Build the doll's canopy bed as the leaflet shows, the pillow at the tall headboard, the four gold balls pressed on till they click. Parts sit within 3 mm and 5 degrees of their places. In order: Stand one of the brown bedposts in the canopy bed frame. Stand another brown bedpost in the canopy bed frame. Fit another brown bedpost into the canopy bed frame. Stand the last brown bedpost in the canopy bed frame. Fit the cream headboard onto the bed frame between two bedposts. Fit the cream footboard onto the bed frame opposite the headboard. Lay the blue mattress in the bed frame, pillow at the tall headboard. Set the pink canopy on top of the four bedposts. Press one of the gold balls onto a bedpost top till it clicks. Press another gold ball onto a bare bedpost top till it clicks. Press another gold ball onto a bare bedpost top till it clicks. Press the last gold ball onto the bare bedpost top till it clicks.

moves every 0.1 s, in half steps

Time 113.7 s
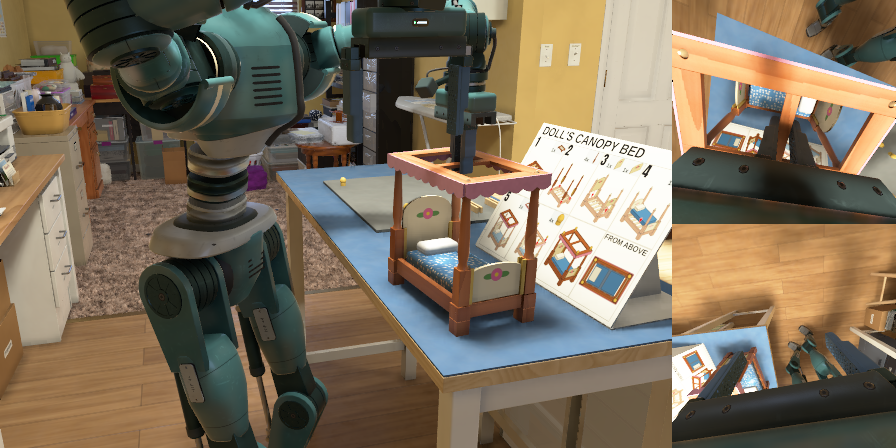C517 R521529419500600501407500463110e450497410 L553558505501600501463499593015e555494579

L500514500
L500512500
L500508500
hold
hold
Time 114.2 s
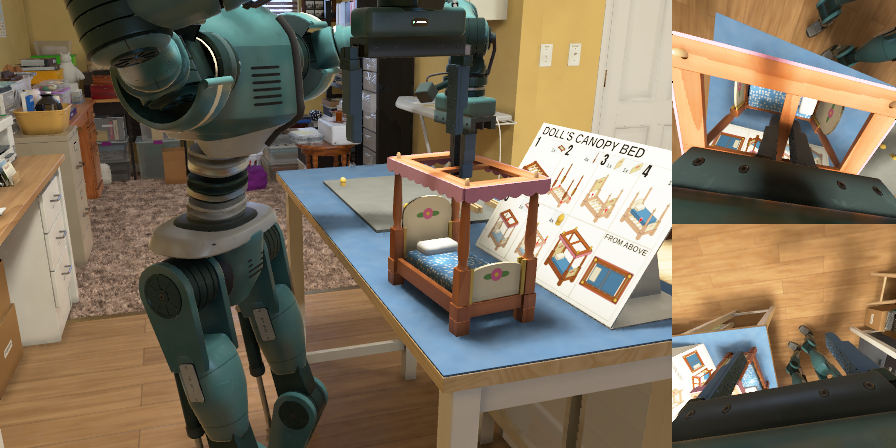C517 R521529419500600501407500463110e450497410 L553560504500600501463500593015e556495579

L499504502500500500519
L499496502
L501464502
L502432509500498500500e491464510
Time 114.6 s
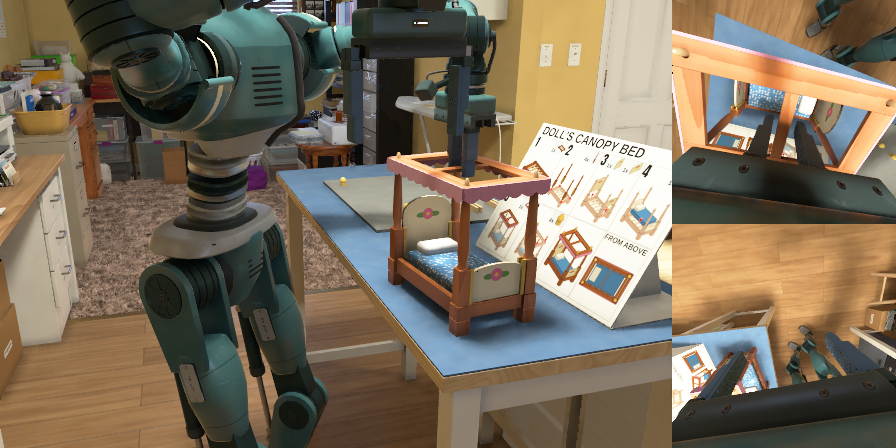C517 R521530419500600501407500463110e450497410 L553557505500600501463499593034e555494579

L505442543500494500500e495466544
L509472583500490500504e499482581
L511496606500488500500e500498603
L512502611500486500500e494504608
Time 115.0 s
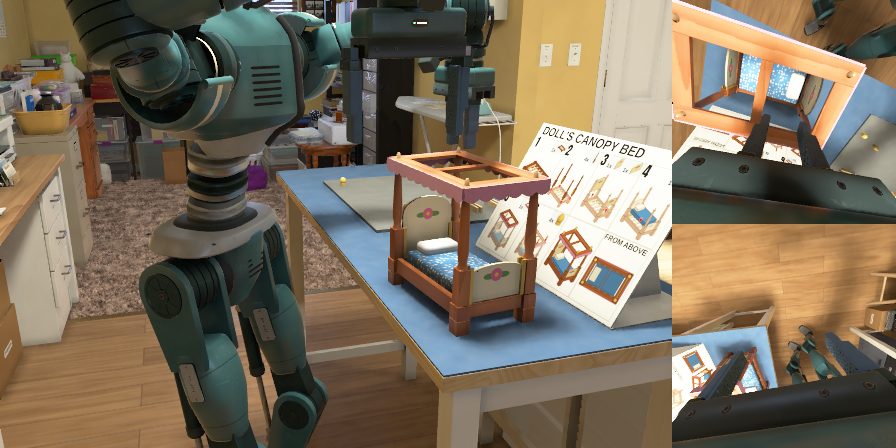C517 R521529419500600501407500463110e450497410 L554549516501600501459500591038e555489594

L510504610501486502500e486506608
L510504610501486502500
L512504613502488501500
L512504613500488500500
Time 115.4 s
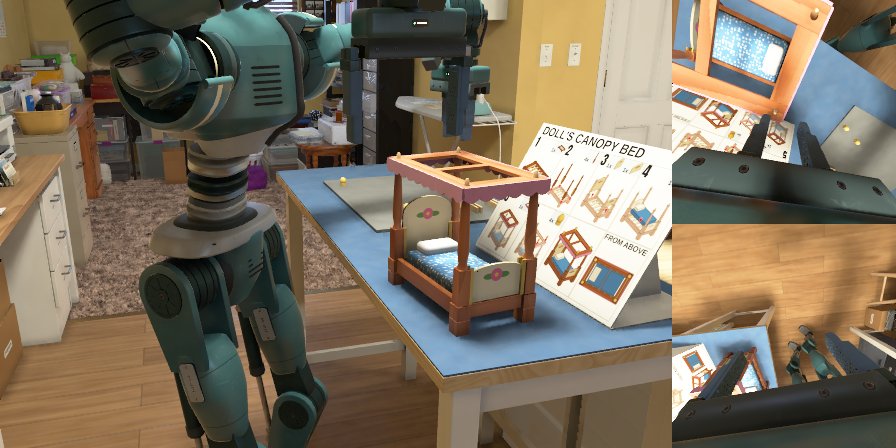C517 R521530419500600501407500463110e450497410 L557550543500600501449500586038e551492618

L512504613500486500500
L512504611502486501500e448524596
L512504611502486501500
L510504610502488501500
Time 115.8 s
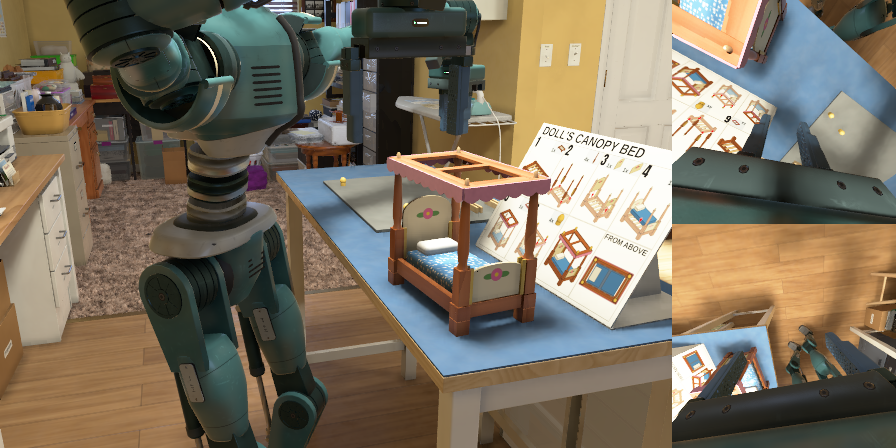C517 R521529419500600501407500463110e450497410 L560551567500600500440500580038e540498639

L510506610502488501500
L508508610502486501500
L498514609502486501500
L484520607500486500500
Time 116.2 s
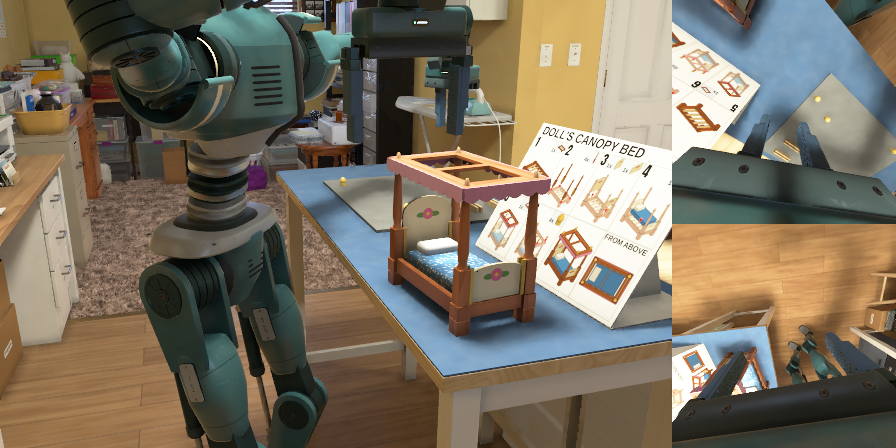C517 R521529419500600501407500463110e450497410 L561553590500600500433499574038e525508655

L469530601500486500500
L460536597502486501500
L455538594502488501500e396562535
L453538591502488501500
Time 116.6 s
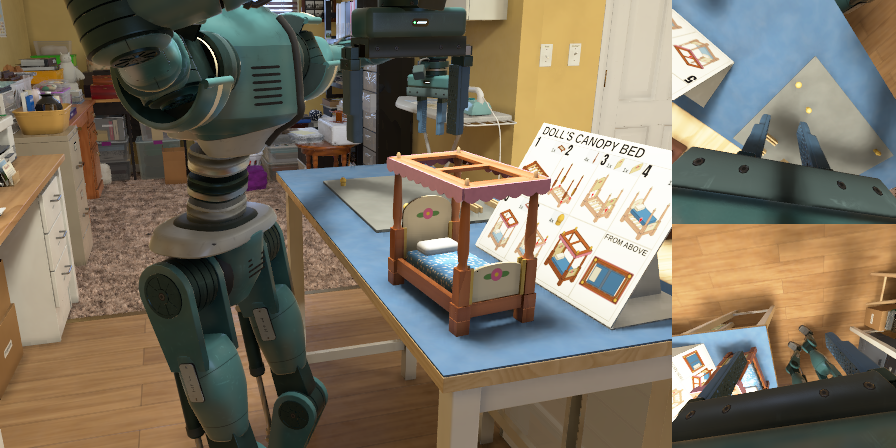C517 R521529419500600501407500463110e450497410 L554560611500600500426500567038e503521665

L451540591500486500500e388540516
L451540593502486501500e385514511
L451540593502486501500e387498503
L453538593502486501500e396494495
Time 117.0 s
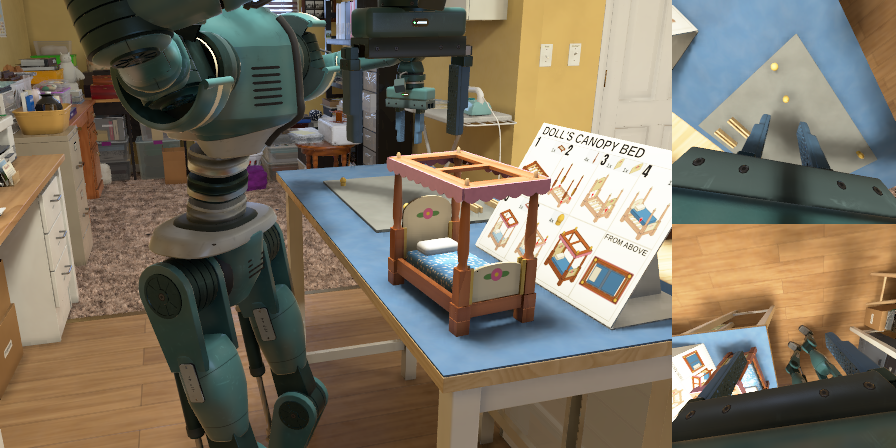C517 R521529419500600501407500463110e450497410 L544568631500600500419500559038e479526667

L453538593500486500500e402496489
L453538593500488500500e411504483
L453540593500488500500e421510479
L453540593502486501500e433508478
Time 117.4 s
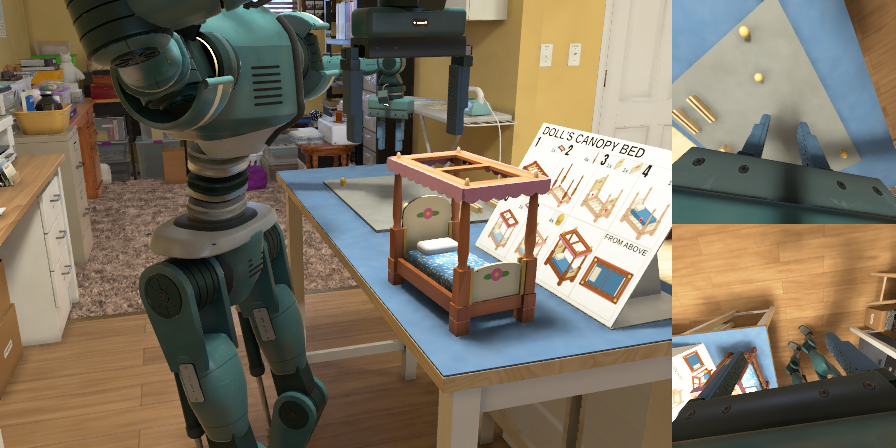C517 R521529419500600501407500463110e450497410 L534577651500600500414500551038e460527664

L451540593502486501500e444504479
L451540591500488500500e454506480
L453540593500488500500e461508482
L453540593502486501500e471504486
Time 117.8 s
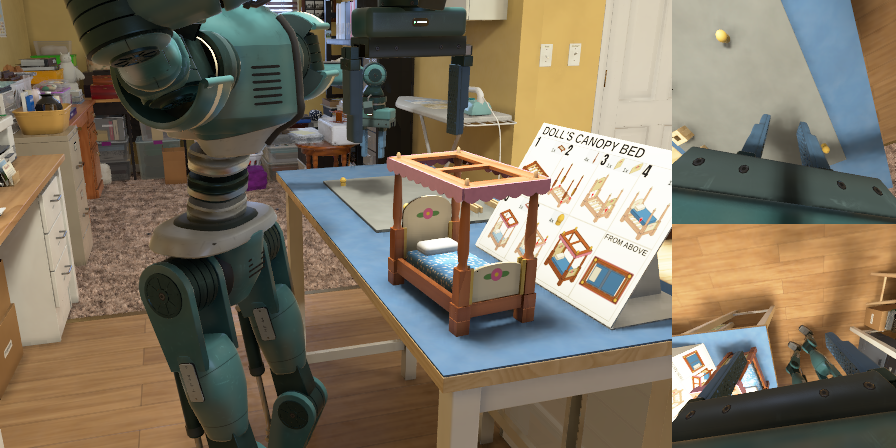C517 R521529419500600501407500463110e450497410 L524585671500600500410500543038e450528660

L453540593502486501500e478508488
L453538593502486501500e486512490
L453540593500486500500
L451540593500488500500
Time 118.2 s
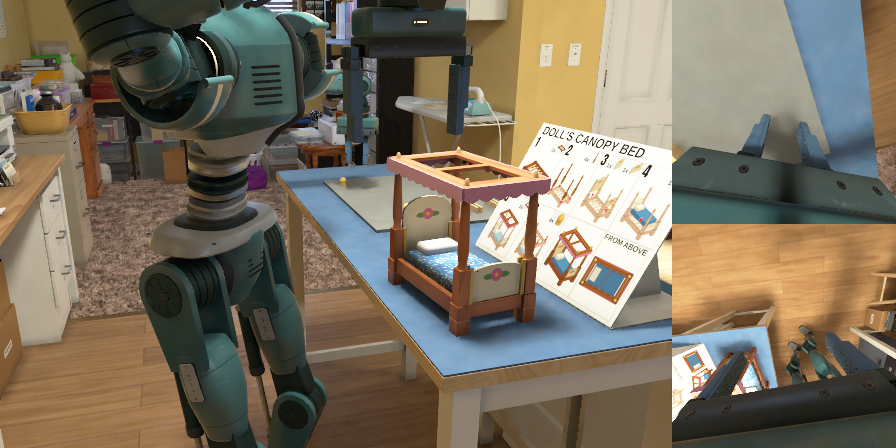C517 R521529419500600501407500463110e450497410 L514594691499600500406500533038e447530658

L453538591502488501500
L457536586502488501500
L474522553502492499500
L491508518
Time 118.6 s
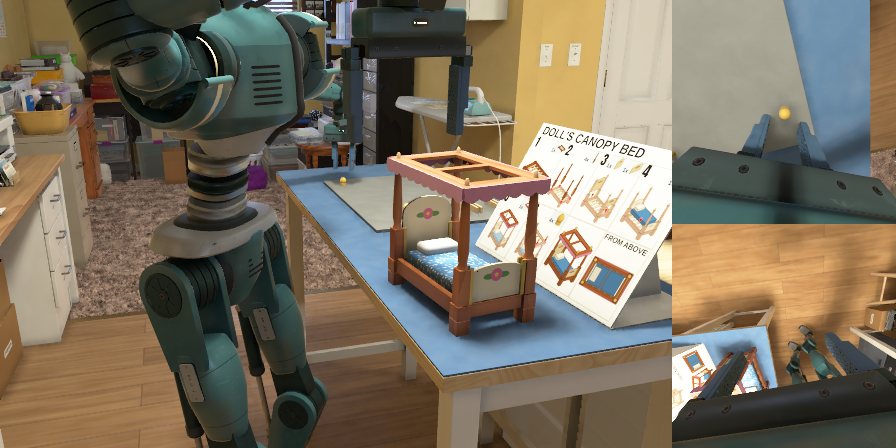C517 R521529419500600501407500463110e450497410 L505601708500600500403500525038e449532659

hold
L502498499500500500500
hold
hold
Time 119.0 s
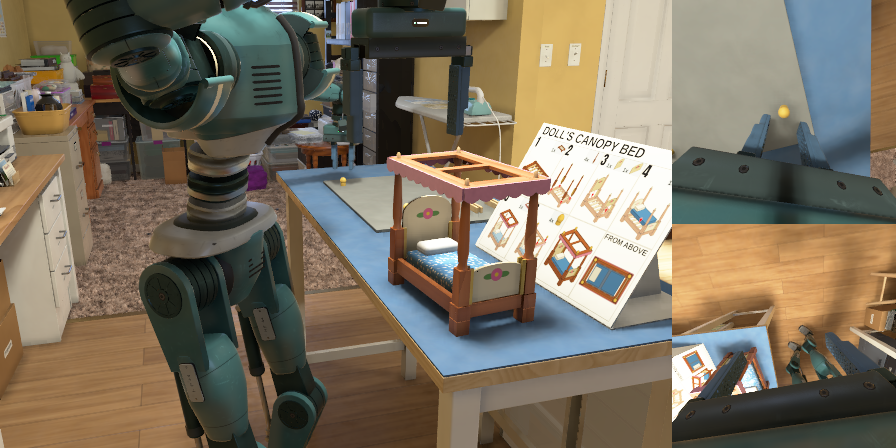C517 R521529419500600501407500463110e450497410 L505601708500600500403500525038e449532659

hold
hold
L502500501
L504500501
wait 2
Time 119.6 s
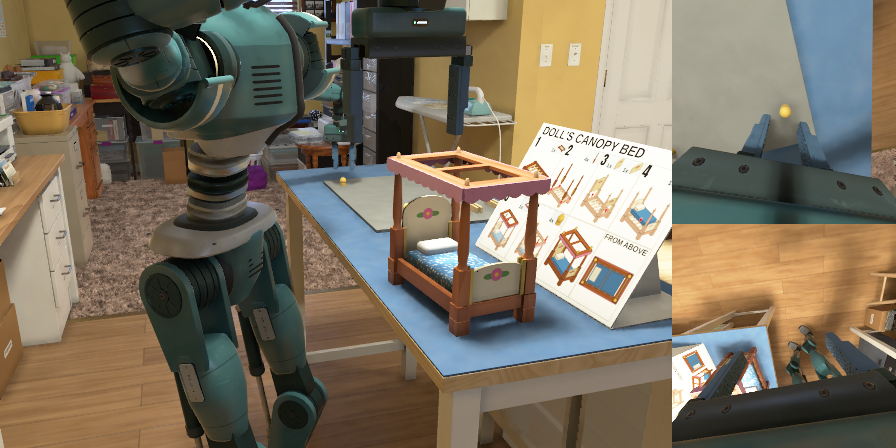C517 R521529419500600501407500463110e450497410 L506601708500600500403500525038e450532659

hold
L497524495
L496546491
L498556493e506506502
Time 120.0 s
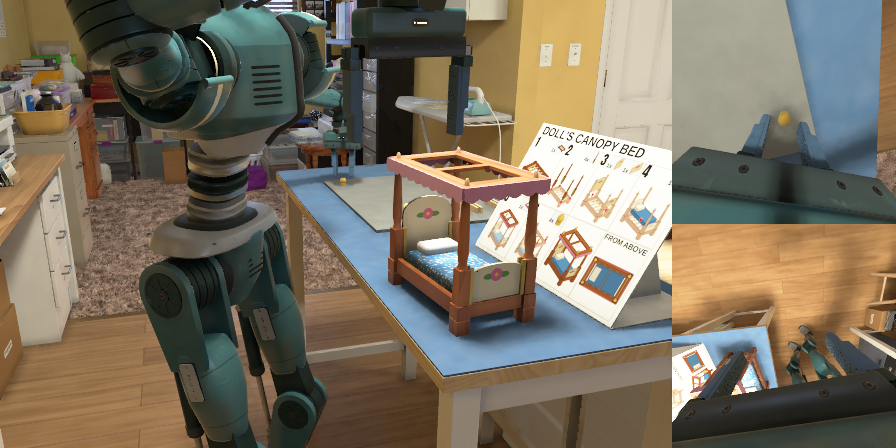C517 R521529419500600501407500463110e450497410 L505607707500600500403500525038e450533659

L499550498e514492510
L499530502
hold
L500500500
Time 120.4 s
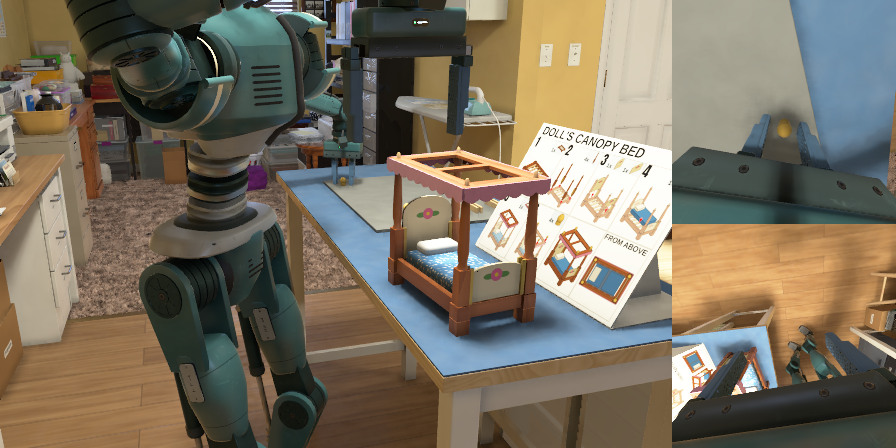C517 R521529419500600501407500463110e450497410 L505613707500600500403500525038e452533660

L501498498498500499462
hold
L500500500500500500500
hold
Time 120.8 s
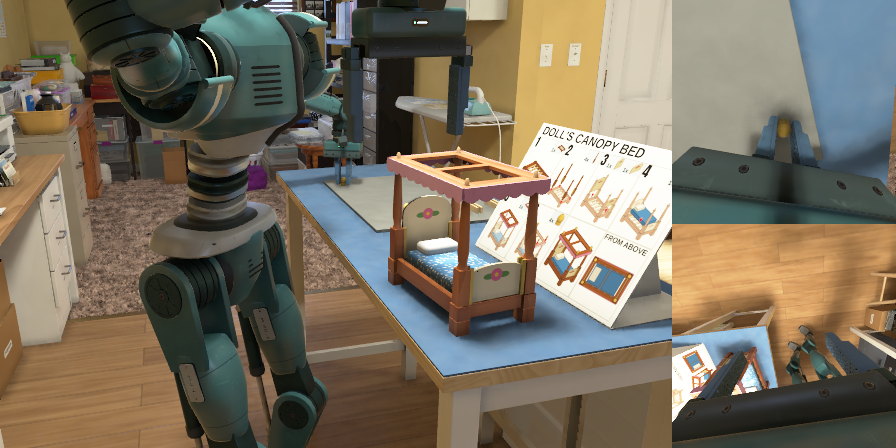C517 R521529419500600501407500463110e450497410 L505612707500600500403500525018e452533660

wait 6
L498502499
hold
hold
L503464495
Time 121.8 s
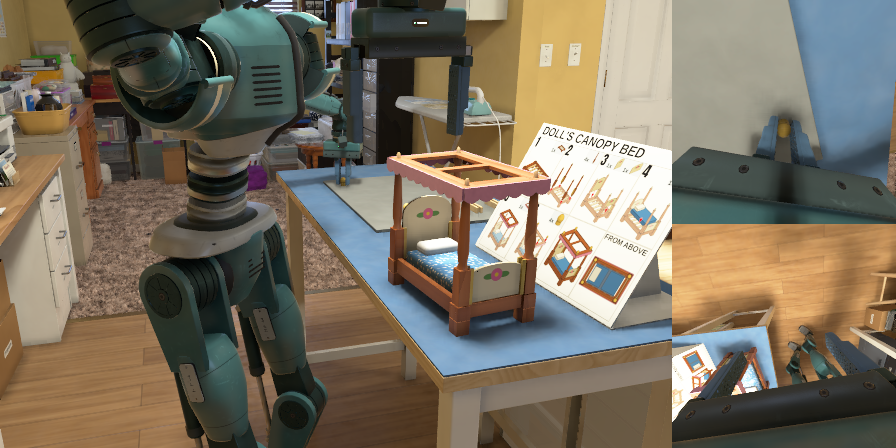C517 R521529419500600501407500463110e450497410 L505612706500600500403500525018e451533660

L510430484
L528428456e483448502
L546446427500498500500e491446504
L556456413e497462503
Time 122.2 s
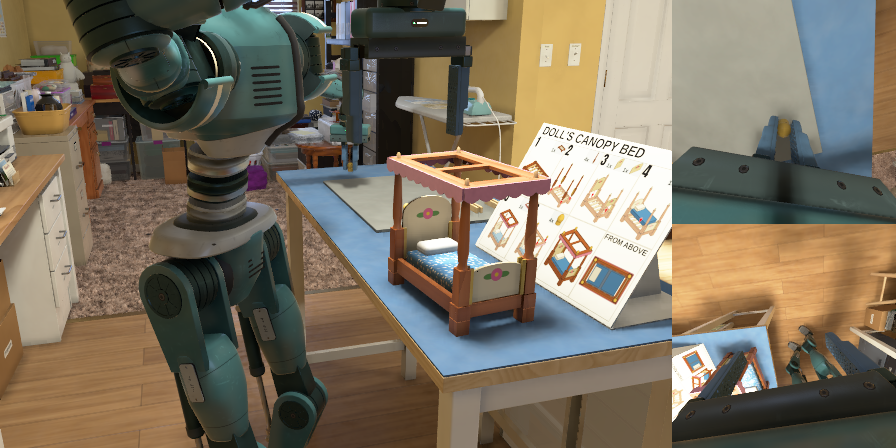C517 R521529419500600501407500463110e450497410 L512598695500600500403500524018e448523660

L558456412498498499500
L556456411498498499500
L556456411
L557456410500498500500e528494512
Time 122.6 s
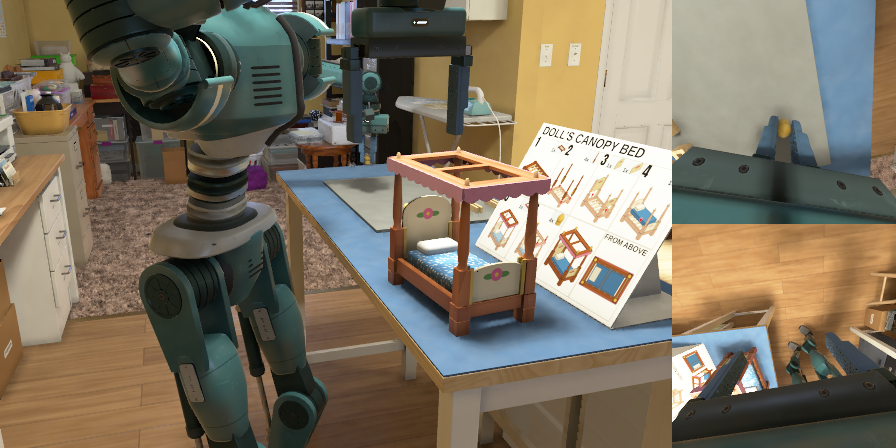C517 R521529419500600501407500463110e450497410 L523589676500600500403500523018e451518662

L556456411
L556456411
L556456411498498499500
L556456411e559502518
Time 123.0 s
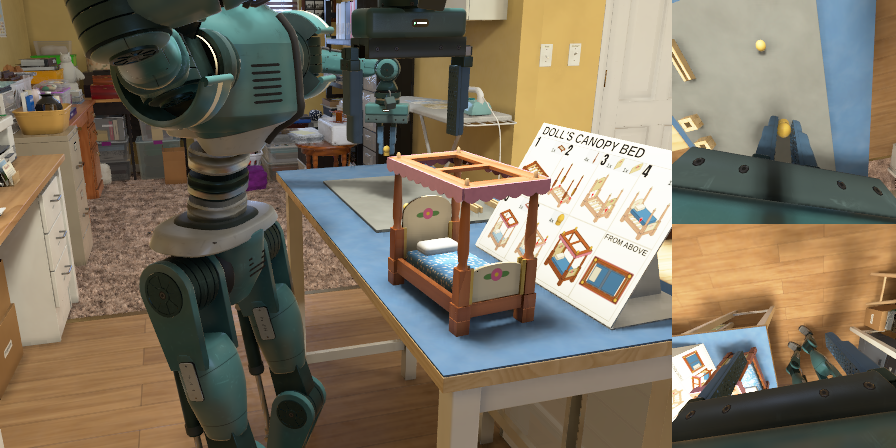C517 R521530419500600501407500463110e449496410 L535579657500600500402500522018e459516665

L556456413
L556456413500498500500
L556456411
L557458410
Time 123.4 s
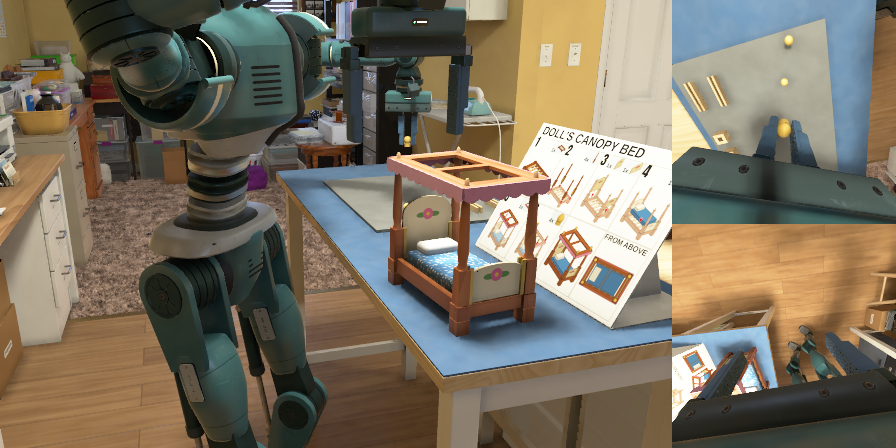C517 R521529419500600501407500463110e450497410 L547570638500600501402500521018e475516668

L556456411498498499500e599500501
L556456413e603506492
L556456411
L556458411500498500500
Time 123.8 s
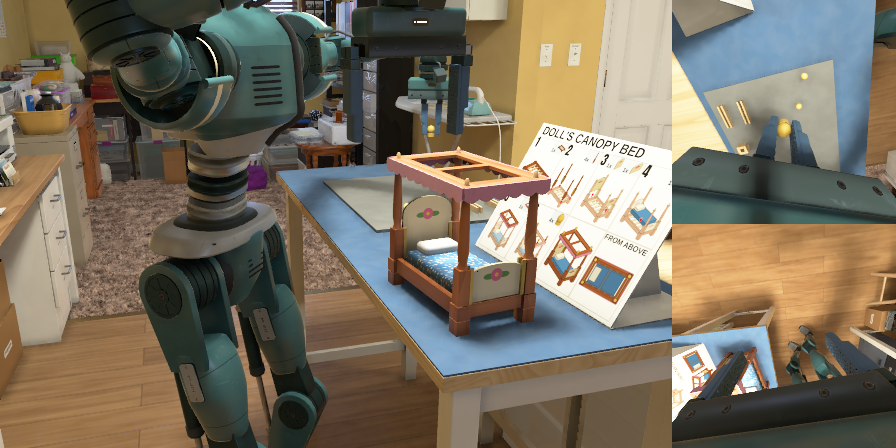C517 R521529419500600500407500463110e450497410 L558560619500600500402500520018e497516667

L553458410
L540460405
L522466400501498498500
L492476397
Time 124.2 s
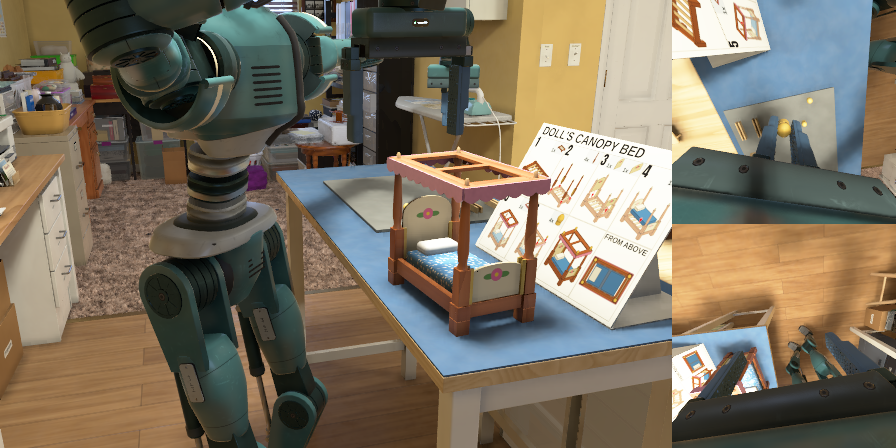C517 R521529419500600500407500463110e450497410 L565552599500600501402500518018e519513659

L467486396498498499500
L454492399e554482460
L450492400
L450492398500498500500
